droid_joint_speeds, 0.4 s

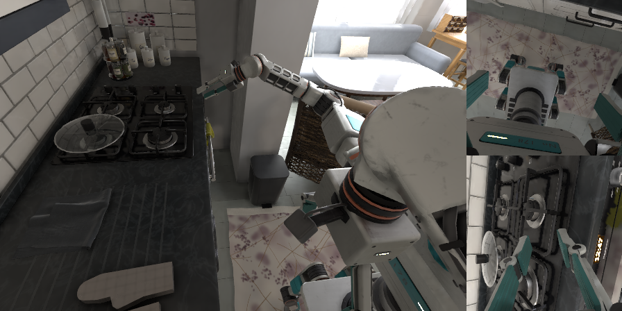R joints 114 103 -74 84 -107 62 40, 572 -845 1012, 79 -23 -57, -62 -34 -71, 40. L joints 158 8 -85 86 -89 128 -140, 419 -13 1151, 0 0 -100, 0 -100 0, 144. Torso joints 142. Camera 601 115 1529, -14 -71 -69, -99 14 6

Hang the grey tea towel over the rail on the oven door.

[-0.10, -0.20, 0.15, 0.29, -0.15, 0.03, -0.22, 0.72, 0.00, 0.00, 0.00, 0.00, 0.00, 0.00, 0.00, 0.00, 0.000]
